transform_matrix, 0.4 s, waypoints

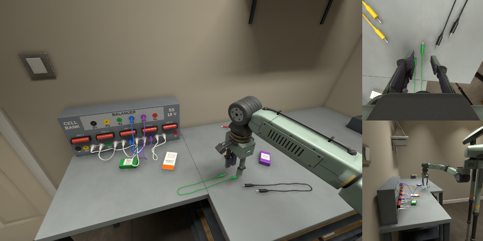R 671 -65 71, 5 -7 -100, -80 -60 0, 38. Base. Camera 242 24 519, 82 23 -53, 27 -96 0
matrix: 0.594 -0.803 0.050 0.671 -0.800 -0.596 -0.071 -0.065 0.086 0.002 -0.996 0.071; gripper: 0.038
base: 0.000 0.000 0.000

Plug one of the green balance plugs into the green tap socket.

matrix: 0.560 -0.828 0.022 0.682 -0.827 -0.560 -0.034 -0.082 0.040 0.001 -0.999 0.038; gripper: 0.021
